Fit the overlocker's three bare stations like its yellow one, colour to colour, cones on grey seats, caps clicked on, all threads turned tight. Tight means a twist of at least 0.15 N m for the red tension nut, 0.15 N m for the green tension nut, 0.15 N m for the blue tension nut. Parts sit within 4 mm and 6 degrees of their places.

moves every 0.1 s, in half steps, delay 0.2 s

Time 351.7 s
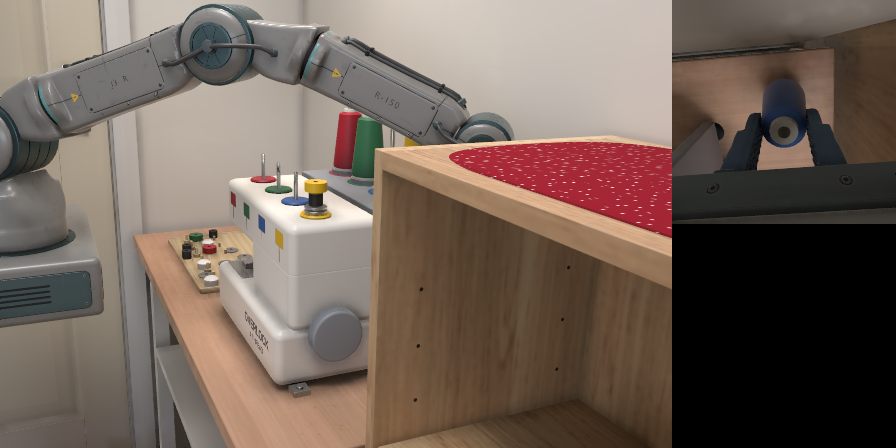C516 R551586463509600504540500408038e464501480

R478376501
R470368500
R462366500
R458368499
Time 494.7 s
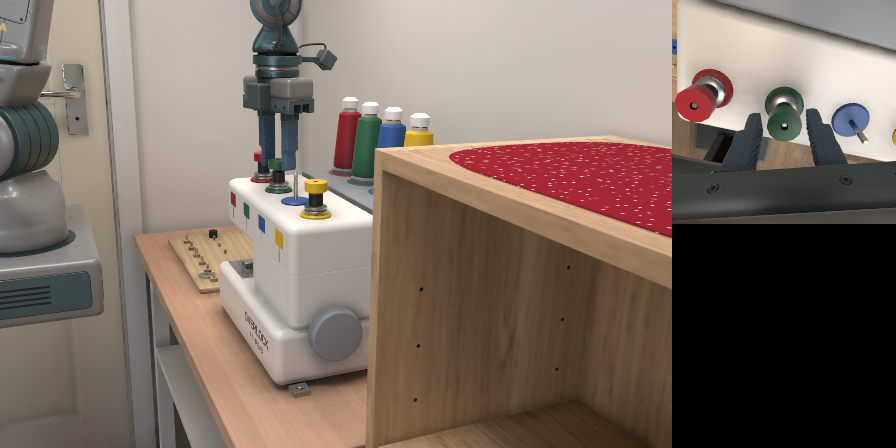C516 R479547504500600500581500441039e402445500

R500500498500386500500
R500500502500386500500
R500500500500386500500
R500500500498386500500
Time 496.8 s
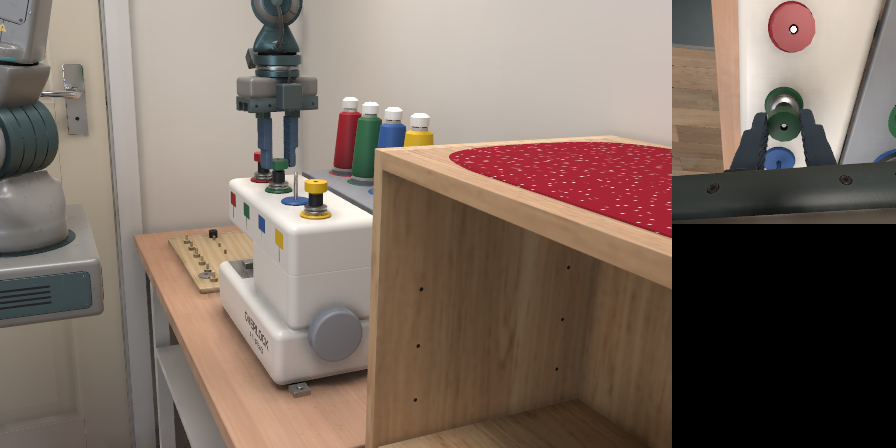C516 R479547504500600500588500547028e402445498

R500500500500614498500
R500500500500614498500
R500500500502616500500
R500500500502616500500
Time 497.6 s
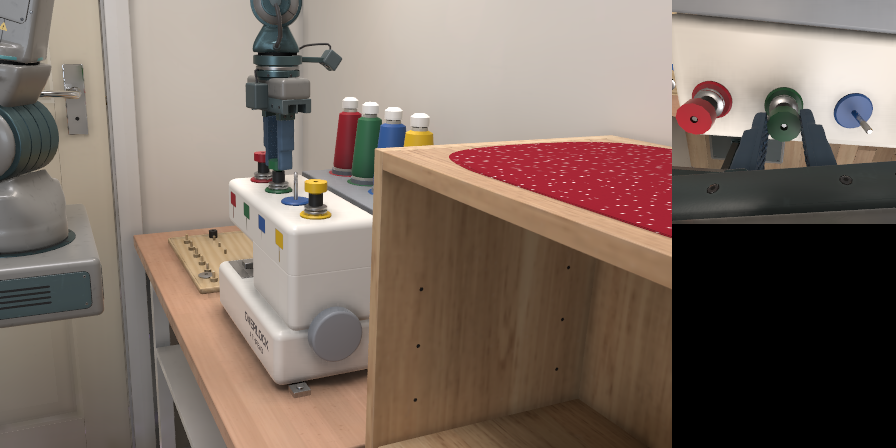C516 R479547504500600500547500412028e402445500

R498500500502614500500
R498500500502614500500
R498500500502614500500
R500500500500616500500e500500498
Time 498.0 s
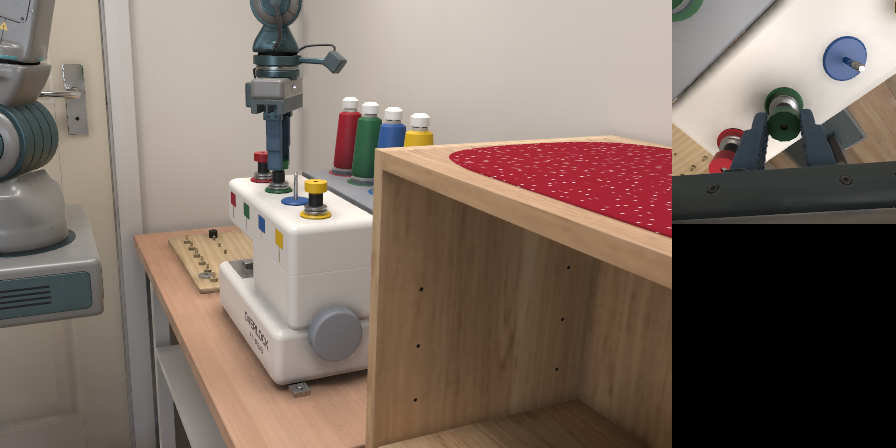C516 R479547504500600500462500408028e402445502

R500500500500616500500
R500500500500614500500
R500500500502614500500
R500500500502614498500
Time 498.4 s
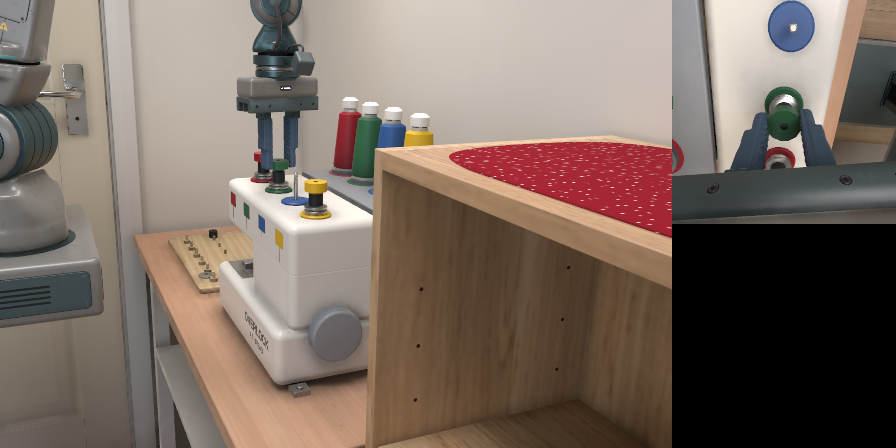C516 R479547504500600500408500462027e402445502

R500500500500614498500
R500500500500614500500
R500500500500592500500
R500500500500550500500
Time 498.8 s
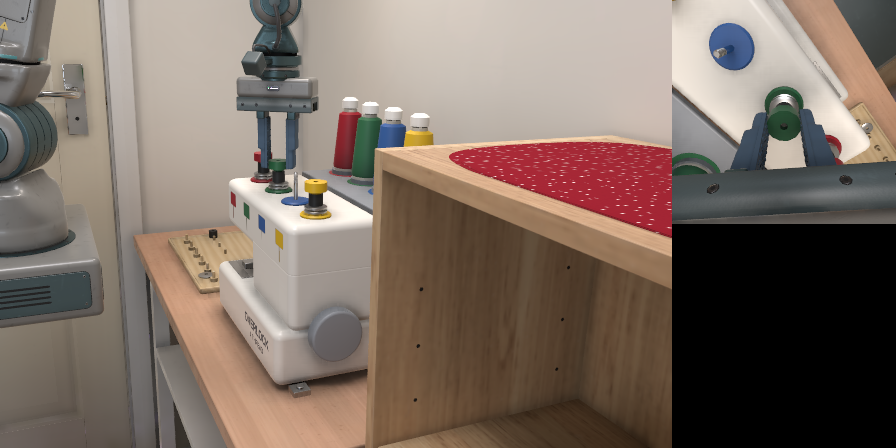C516 R479547504500600500404500529027e402445503

hold
hold
hold
R500500500500500500511
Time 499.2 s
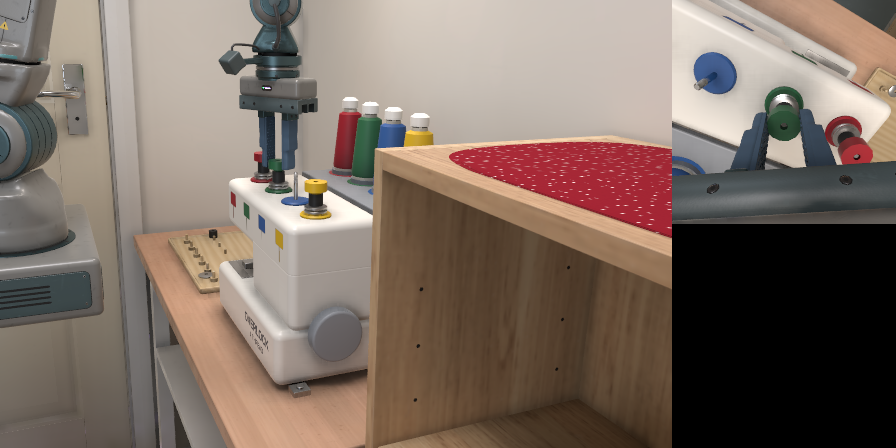C516 R479547504500600500418500558027e402445503

hold
hold
hold
R500500500500476500500
R500500500500434500500
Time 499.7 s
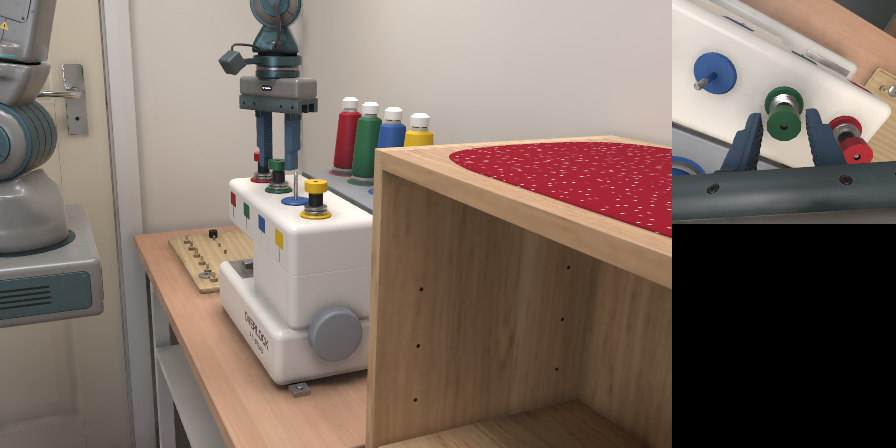C516 R479547504500600500418500558038e403445503

R500500500500400500500
R500498500500388500500
R500498500500386500500
R500500500500386500500
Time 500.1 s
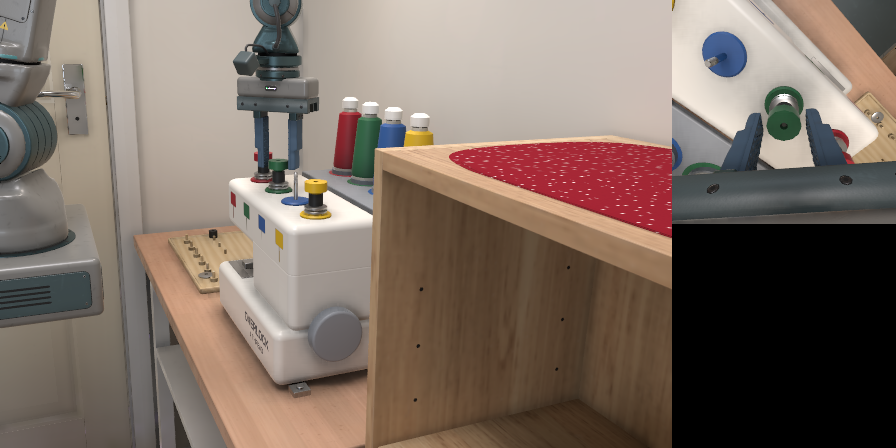C516 R479547504500600500403500524038e403445503

R500500500498386500500
R500500500498386500500
R500500500500386500500
R498500500500386500500
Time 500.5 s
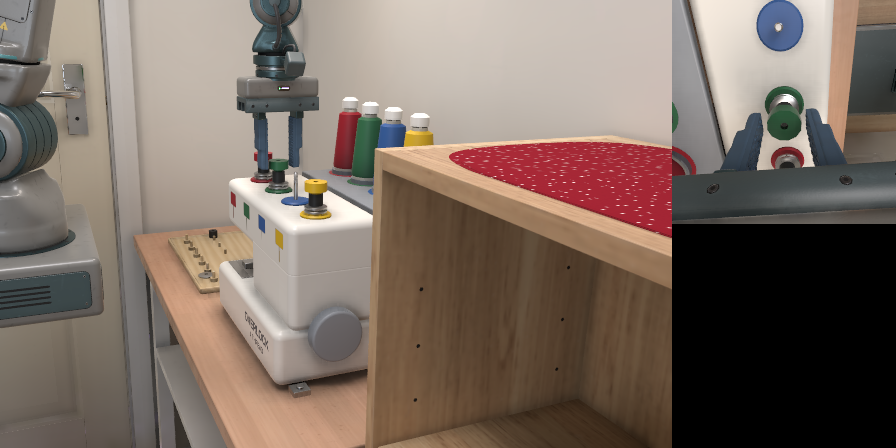C516 R479547504500600500420500440038e402445502

R500500500500386500500
R500500500500386500500
R500500500500386502500
R500500500498386500500e501500488
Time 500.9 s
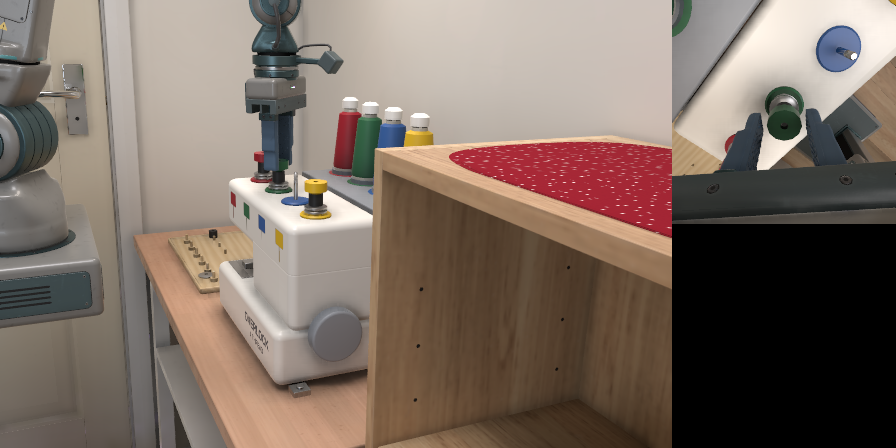C516 R479547504500600500485500401038e402445501

R500500500498384500500
R500500498500386500500
R500500500500386500500
R500500502500386500500
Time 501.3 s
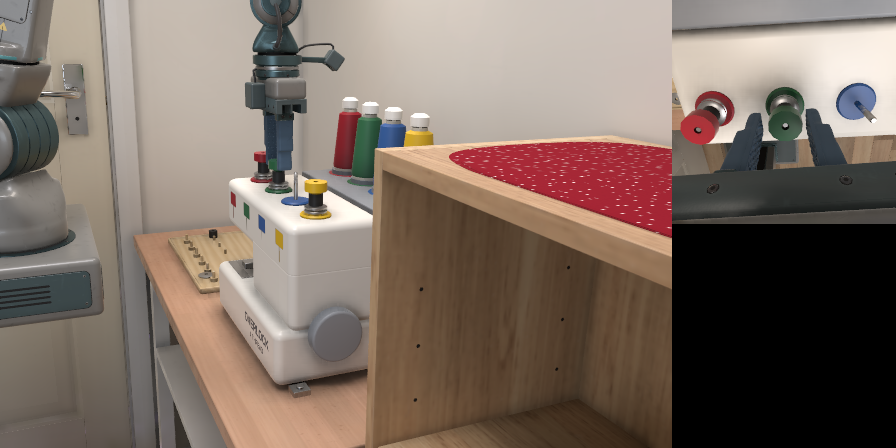C516 R479547504500600500552500414038e402445499

R500500500498386500500
R500500500498386500500
R500500498500386500500
R498500500500384500500
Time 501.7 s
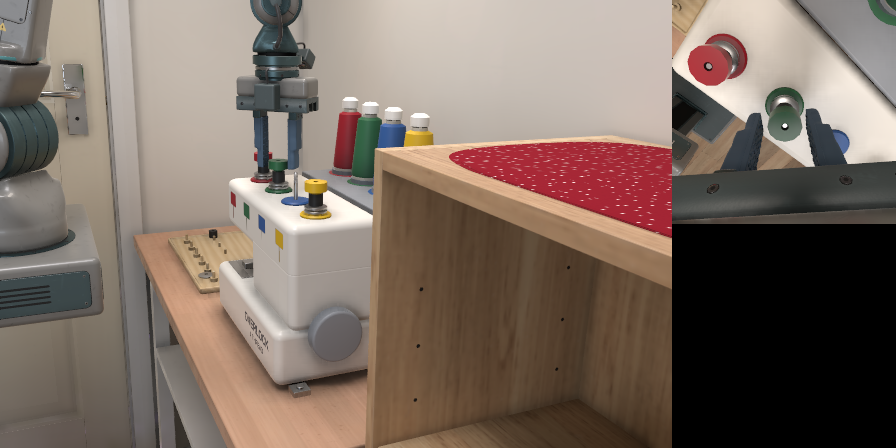C516 R479547504500600500599500485038e402445498

R500500500500386500500
R500500500498386500500
R500500500500410500500
R500500500500450500500
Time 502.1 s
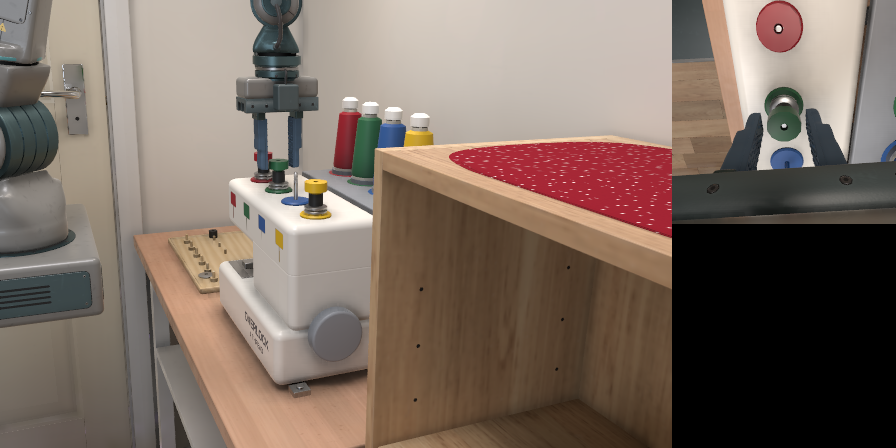C516 R479547504500600500580500560038e402445497

hold
hold
hold
R500500500500500500462
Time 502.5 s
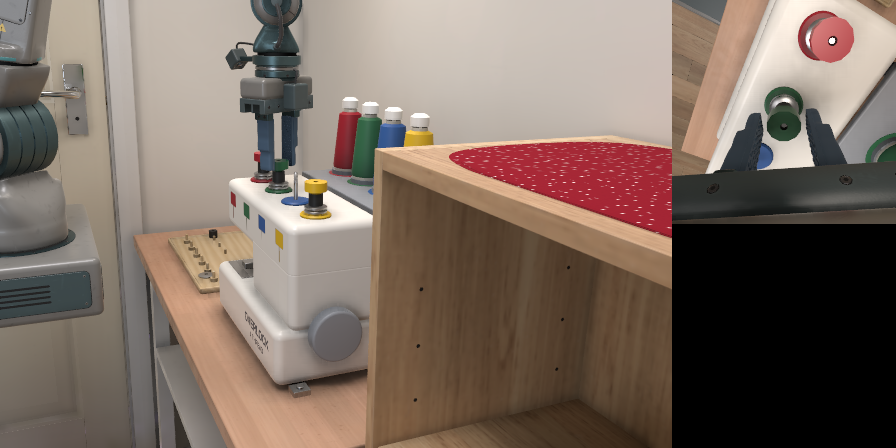C516 R479547504500600500557500582038e402445497

hold
hold
hold
R500500500500524500500
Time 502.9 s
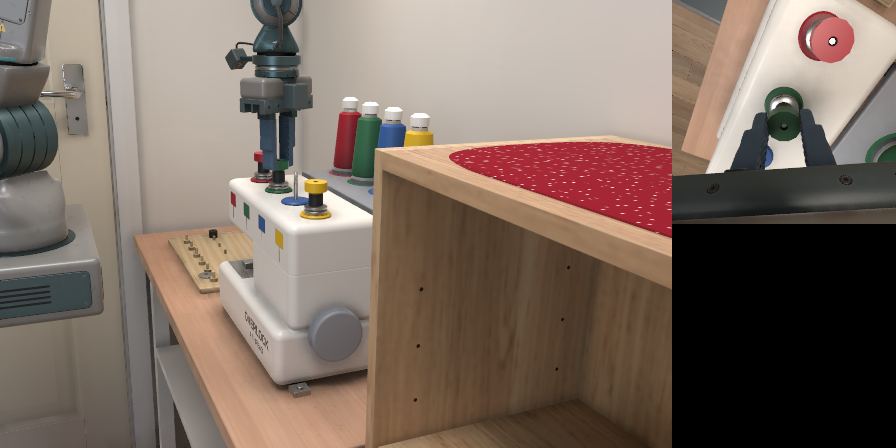C516 R479547504500600500557500582027e402445497

R500500500500566500500
R500500500500600500500
R500500500500612500500
R500500500502614500500
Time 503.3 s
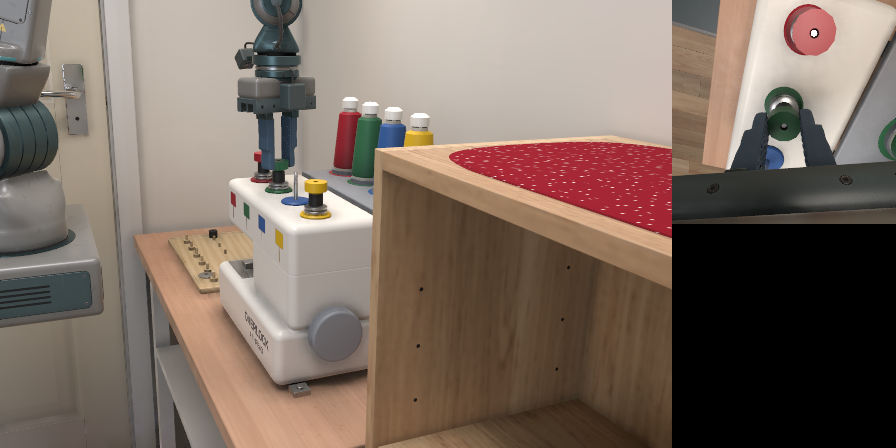C516 R479547504500600500578500563027e402445497

R500500500502614500500
R500500500500614500500
R500500500500614500500
R500500500500614500500
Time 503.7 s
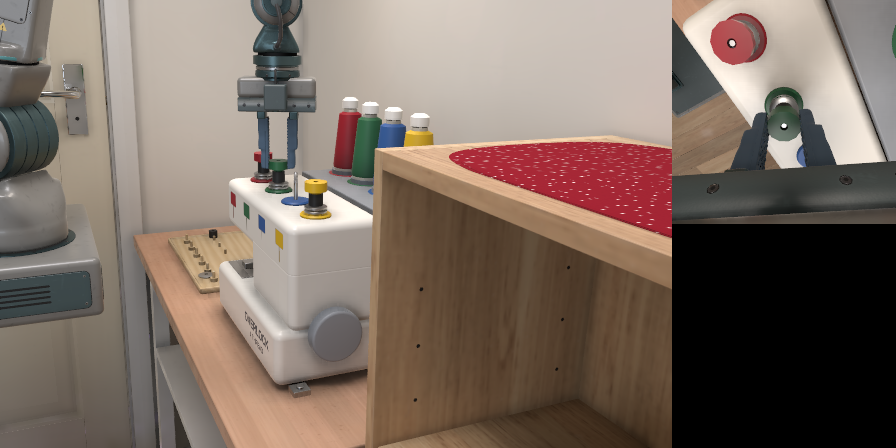C516 R479547504500600500600500490027e403445499

R500500500500614500500
R500500500500616500500
R498500500500616500500
R498500500500614498500
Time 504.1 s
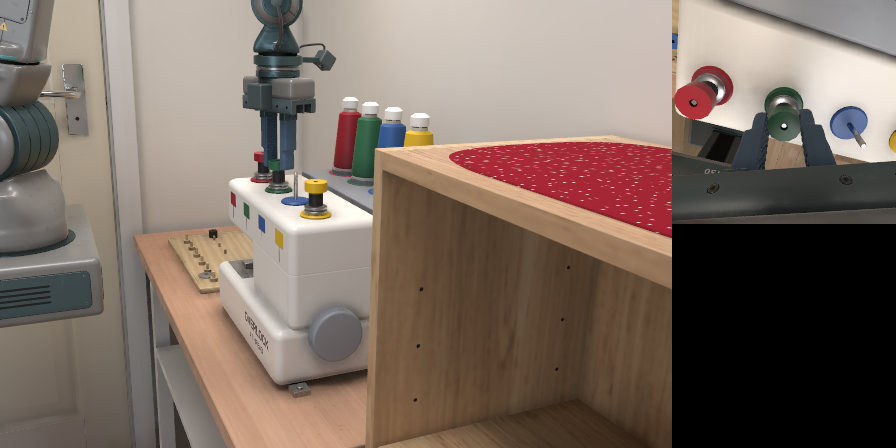C516 R479547504500600500555500417027e403445500

R498500500500614498500
R498500500502614500500
R498500500502614500500
R498500500502614500500
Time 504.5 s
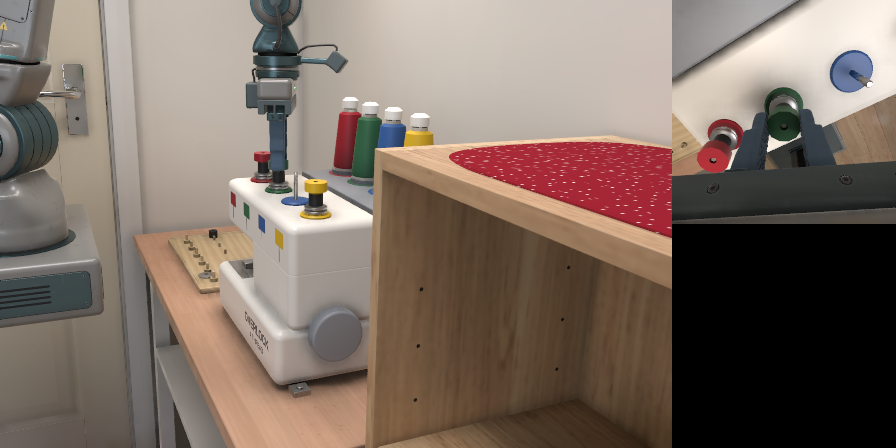C516 R479547504500600500480500402027e402444501

R498500502502616500500e498500498
R498500502502616498500
R500500502502614498500
R500500502502614498500
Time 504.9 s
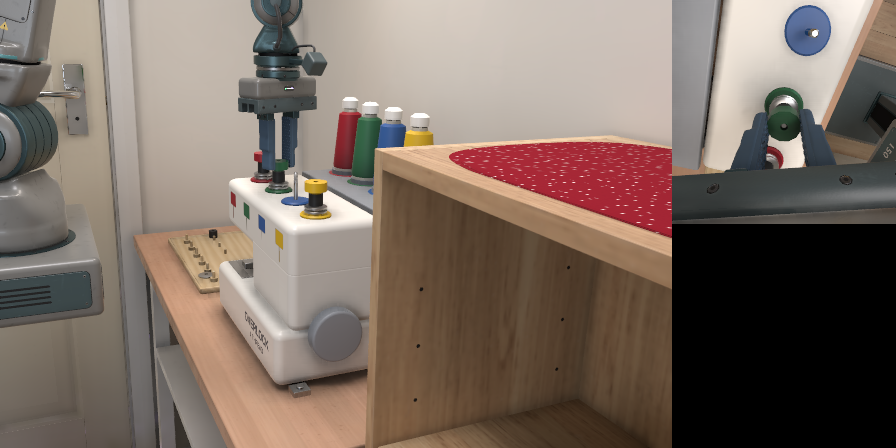C516 R479547504500600500422499437027e403445502

R500500502502614498500
R500500502500614498500
R500500502500614500500
R500500502500592500500
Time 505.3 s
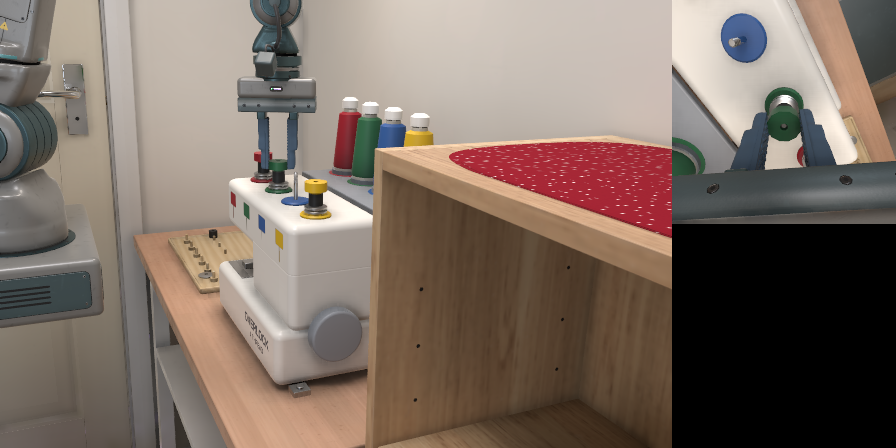C516 R479547504500600500401500510027e403445502

R500500502500550498500
hold
hold
hold
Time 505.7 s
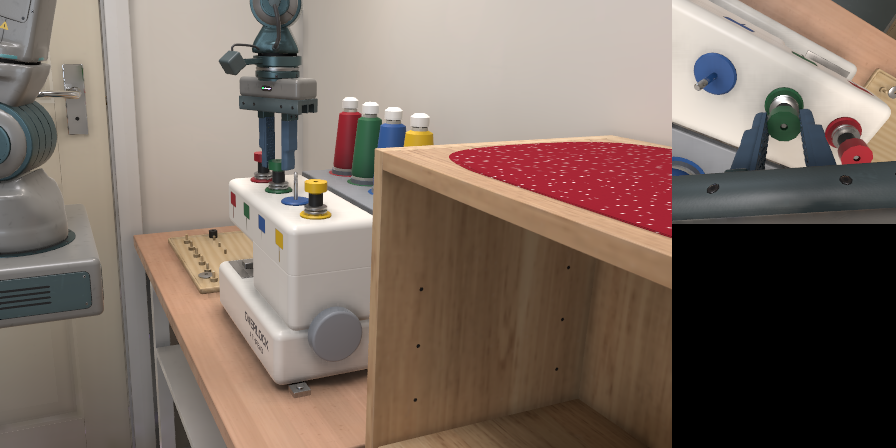C516 R479547504500600500418500558027e403445503

R500500502500498500511
hold
hold
hold
R500500498500478500500
